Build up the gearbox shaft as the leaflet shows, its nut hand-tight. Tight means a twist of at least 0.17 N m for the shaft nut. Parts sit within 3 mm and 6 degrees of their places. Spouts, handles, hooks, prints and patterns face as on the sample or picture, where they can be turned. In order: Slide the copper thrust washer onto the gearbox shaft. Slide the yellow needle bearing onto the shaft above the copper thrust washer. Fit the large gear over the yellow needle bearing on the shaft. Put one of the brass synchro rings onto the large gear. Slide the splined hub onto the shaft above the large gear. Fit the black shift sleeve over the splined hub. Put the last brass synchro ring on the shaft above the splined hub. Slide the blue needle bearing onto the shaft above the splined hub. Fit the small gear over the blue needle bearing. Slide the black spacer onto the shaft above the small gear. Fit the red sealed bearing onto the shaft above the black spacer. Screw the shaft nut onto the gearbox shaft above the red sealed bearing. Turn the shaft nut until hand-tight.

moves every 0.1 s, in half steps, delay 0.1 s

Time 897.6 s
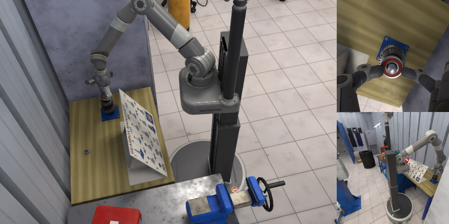C549 R385838578490599494447500585033t500471658i530620661m500527660r470622660e460698590

R500504500r500503497
R500512500
R500520500
R502522500t500500501
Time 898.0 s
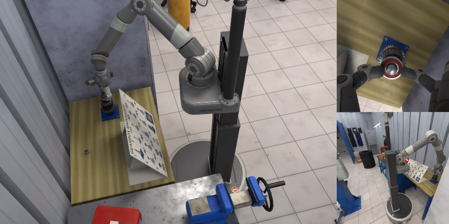C549 R385839578490599494447500585032t500471656i530620661m500527658r470625657e459699590

R502530500t500499501
R502536498t500502500i500503497m500496500r500497503
R502534498t500506499i500499500m500491499r500493506
Rt500509499i500496503m500485497
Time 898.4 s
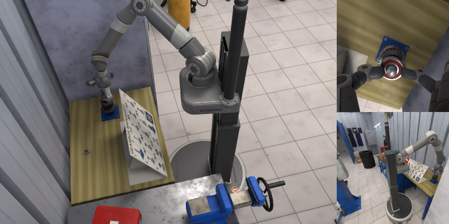C549 R385841578490599494447500585027t500473654i530618663m500523655r470623659e458700590

Rt500509500i500494504m500486497r500492506
R500528502i500495503m500492500r500492506
Rt500502503i500497502m500497502r500492506
R502520500t500501502i500502499m500499502r500498502
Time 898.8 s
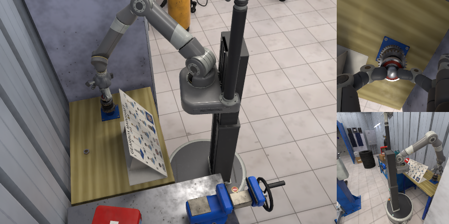C549 R385841578490599494447500585016t500478652i530606671m500517653r470613666e458700590

R502508502t500499500i500506496m500499500r500504497e501502506
R502500502t500498500m500501500e505498507
R502492500t500496500m500502499
R502480500t500496501m500504499r500502498
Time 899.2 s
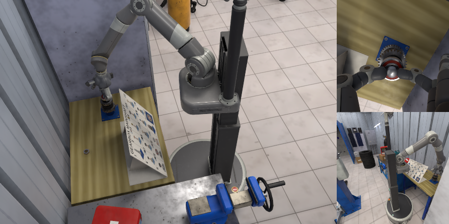C549 R385840578491599494447500585019t500476652i530610669m500518654r470616664e459700591

R500462500t500492503i500505497m500510502r500503498
R500462500t500490510i500508494m500519517r500505496
R500480500t500485516i500511491m500516516r500506495
Ri500509492
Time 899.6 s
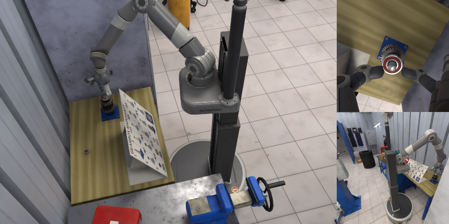C549 R385834578490599494447500585045t500466661i530617663m500535667r470620661e462696590

R498500500t500491509i500506495m500508506r500505496
Ri500505496
Rt500495503
Rt500497501i500504496
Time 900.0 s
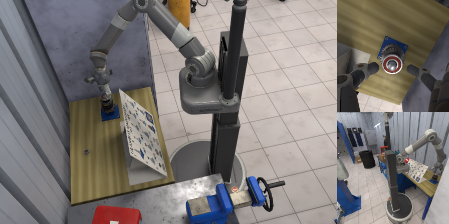C549 R385834578490599494447500585062t500457671i530622660m500542672r470624658e462696590

R500500500t500500499m500497495
R497484494t500508492m500495493
R491468483t500508489m500496493
R476486457502496498500t500505491m500496492
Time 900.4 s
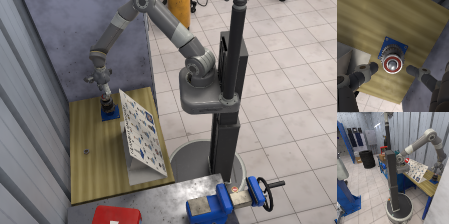C549 R384830576490599494447500585054t500460666i530621661m500538666r470625657e462694589

R461522429503494495500m500496494
R453546414505494493500e435546455
R455552412505494495500t500500498
R463550412503494495500t500501497
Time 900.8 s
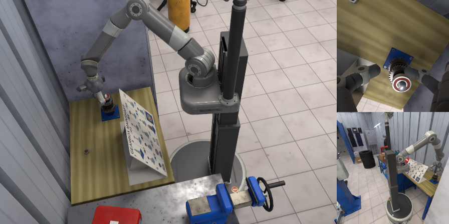C549 R375838559495600496443500582048t500462660i530620661m500534660r470625657e450703579

R465550412502496498500t500502499m500499499
R467552410502496498500t500501503i500503497m500494498r500498502
R471552409504494497500t500499503i500504496m500499500r500499500
R473552411t500501500i500505496m500501501
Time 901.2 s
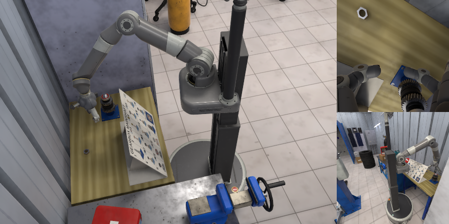C549 R368849540498600498440501580044t500463660i530620661m500531659r470624657e439714566

R473554409502496500500t500501498m500503501r500500499e463562443
R475554411502496500500r500505496
R479554410502496500500r500505496
R481554410502496500500
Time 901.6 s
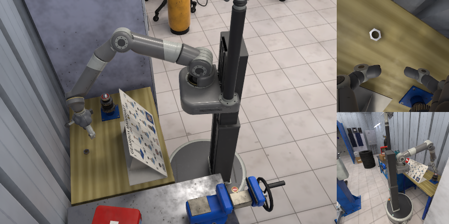C549 R362861520500600500438500578046t500464658i530625657m500533660r470622659e431729552

R483554414500496500500r500503497
R486552435r500501499
R493546463500498502500
R496528484
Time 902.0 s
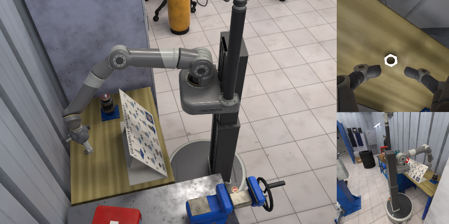C549 R359873505501600500436500577046t500464658i530625657m500533660r470625657e428742541

R499510496
hold
hold
hold
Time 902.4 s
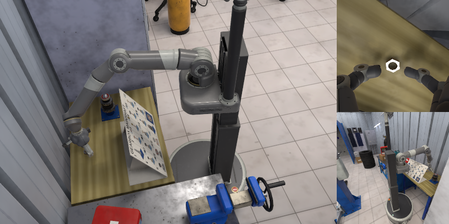C549 R359874505500600500436500577046t500464658i530625657m500533660r470625657e428743540

hold
R498514500t500503500m500495500
R498526500
R500526500m500495500
R498516500t500506500m500495500
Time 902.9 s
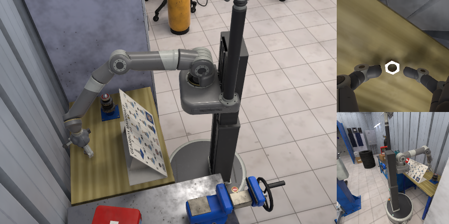C549 R359878505500600500436500577040t500466658i530625657m500530660r470625657e427747540

R500508500m500495500
Rt500505500m500495500
Rt500504500m500495500
Rm500495500
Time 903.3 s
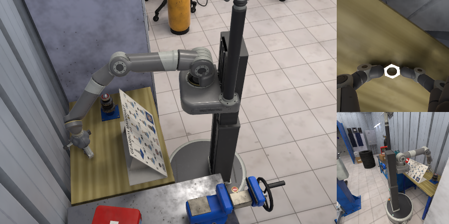C549 R359879505500600500436500577030t500471658i530625657m500524660r470625657e427748540

Rt500498500m500499500
Rt500500499i500498502m500496498r500498501
Rt500503497i500494505m500493496r500494505
Rt500506497i500493506m500491495r500493506
